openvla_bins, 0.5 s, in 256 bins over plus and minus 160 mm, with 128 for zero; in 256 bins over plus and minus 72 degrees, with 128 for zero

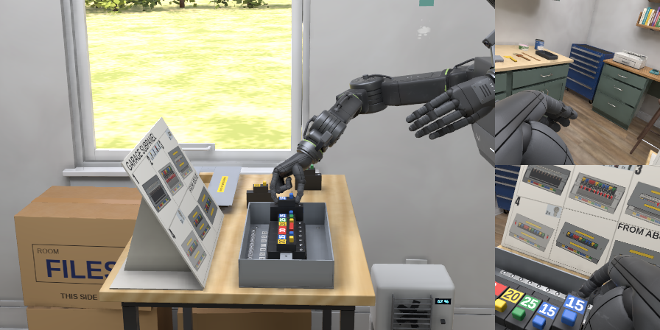R 91 79 1589, -1 96 -27, -100 0 6, 21, tips 12 17 104, 12 64 105, 5 38 53, -8 36 47, -18 35 43. L 292 -78 1132, -66 45 60, 59 -17 79, 81, tips 13 10 103, 18 -89 104, 3 -89 105, -11 -90 102, -24 -88 86. Base. Camera 619, -1 -96 -27

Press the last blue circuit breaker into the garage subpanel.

129 138 128 127 128 129 19 128 128 128 128 128 128 128 128 128 128 128 128 128 128 128 128 128 128 128 128 128 255 128 128 128 128 128 128 128 128 128 128 128 128 128 128 128 128 128 128
